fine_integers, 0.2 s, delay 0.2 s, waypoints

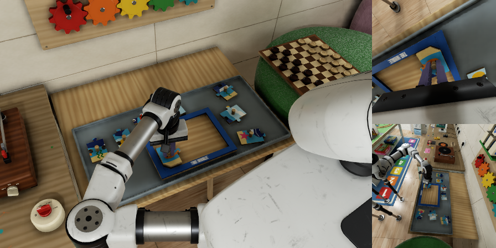R 624 17 778, -1 0 -100, 36 93 -1, 12. Base. Camera 94 321 1635, 53 -37 -76, -55 -83 2
62443,1719,77788,-5726,-30823,90,1247,0,0,0

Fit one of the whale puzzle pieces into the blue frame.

62519,1711,76825,-5656,-30823,108,15,59,-51,1
